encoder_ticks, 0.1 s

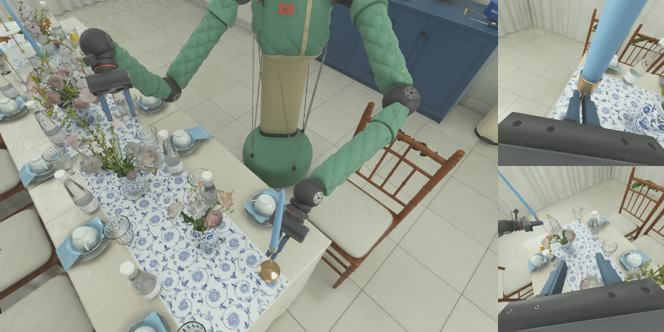R joints 29 37 18 109 -121 96 163, 780 -550 424, 71 33 -62, 44 -90 1, 54. L joints 68 16 -79 65 -140 27 33, 1087 -95 177, 73 -49 -47, -56 -83 0, 6. Torso joints 726. Camera 1365 -144 954, -61 -3 -79, -5 100 -1
2382,2466,2247,3289,677,3139,3898,54,2826,2229,1149,2789,459,2351,2419,6,726

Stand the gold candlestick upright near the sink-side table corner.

2381,2466,2248,3289,677,3139,3898,54,2827,2230,1149,2789,460,2352,2419,36,726
